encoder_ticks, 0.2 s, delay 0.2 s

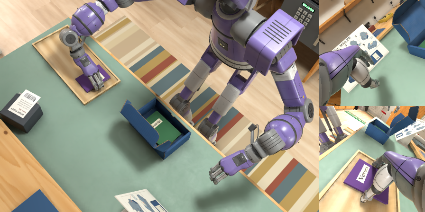R joints 57 57 -43 65 107 -77 -97, 427 -367 754, -7 3 -100, 7 100 2, 96, tips 16 -10 123, 21 104 125, 4 104 125, -12 105 122. L joints 11 37 28 126 59 -72 -15, 418 336 907, 20 -7 -98, -92 33 -21, 52, tips 15 -13 124, 21 -80 125, 4 -80 125, -13 -81 121. Torso joints 431. Base. Camera 961 435 2167, -40 -30 -87, -70 71 7
2695,2698,1554,2783,3265,1169,945,96,16,-10,123,21,104,125,4,104,125,-12,105,122,2172,2466,2365,3479,2725,1233,1872,52,15,-13,124,21,-80,125,4,-80,125,-13,-81,121,431,0,0,2048

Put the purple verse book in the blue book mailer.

2695,2698,1553,2782,3263,1169,946,86,15,-5,124,21,97,126,4,98,126,-12,99,122,2173,2466,2365,3479,2724,1232,1872,52,15,-13,124,21,-81,125,4,-80,125,-13,-81,121,431,0,0,2048
